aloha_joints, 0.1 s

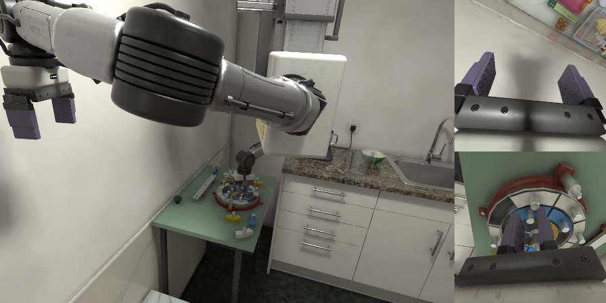R joints -46 42 -12 124 18 -68 110, 105 -329 921, 0 0 -100, 97 22 0, 22. L joints 114 57 -101 95 103 -98 38, 525 358 1427, 0 0 -100, 0 100 0, 94. Torso joints 605. Base. Camera 183 814 1572, 1 -93 -36, -100 -3 6
[1.982, 0.995, -1.762, 1.663, 1.806, -1.705, 0.662, 1.00, -0.807, 0.725, -0.216, 2.165, 0.322, -1.185, 1.919, 0.23, 0.605, 0.000, 0.000, 0.000]

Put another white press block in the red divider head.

[1.983, 0.995, -1.761, 1.662, 1.806, -1.707, 0.661, 1.00, -0.725, 0.720, -0.392, 2.239, 0.213, -1.286, 1.813, 0.36, 0.604, 0.000, 0.000, 0.000]
